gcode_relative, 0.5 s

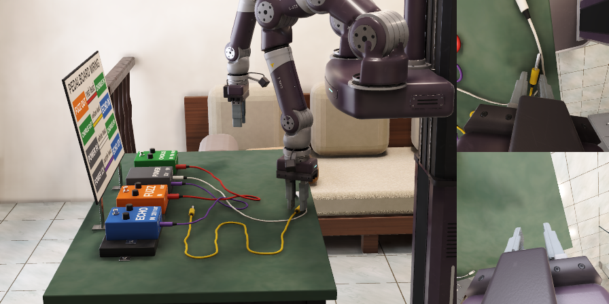R 381 -460 122, 1 0 -100, -21 -98 0, 40. L 232 36 22, 0 0 -100, -91 42 0, 22. Base. Camera 353 1849 703, 3 -96 -28, -100 -2 -3

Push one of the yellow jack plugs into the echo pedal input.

T2 G91 G1 X5.9 Y-2.5 Z-6.4
